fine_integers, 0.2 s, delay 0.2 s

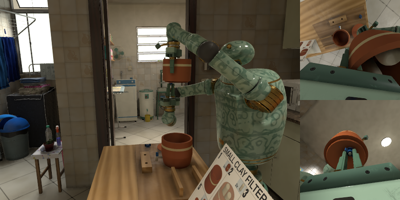R 414 -145 402, -5 1 100, 95 31 5, 17. L 420 -59 491, 3 4 -100, -48 -87 -5, 10. Base. Camera 635 1065 540, -8 -98 -18, -100 8 -2
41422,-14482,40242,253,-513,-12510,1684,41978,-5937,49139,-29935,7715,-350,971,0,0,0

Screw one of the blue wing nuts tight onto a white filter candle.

41162,-14372,40976,264,-526,-13726,0,41839,-5998,49896,-30394,7862,-298,0,-2,-4,-1
